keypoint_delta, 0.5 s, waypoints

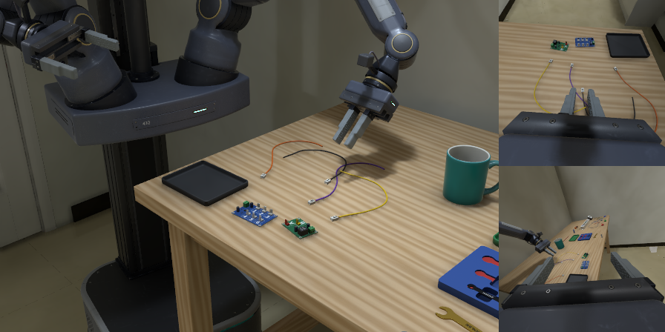R -302 314 1091, 88 18 -44, -47 17 -87, 110. L 182 512 1132, -56 71 -43, -62 0 79, 22. Camera 602, -1 45 89, 100 3 0

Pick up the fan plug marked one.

R500500501499499499499499499 L457556486510500481517499488
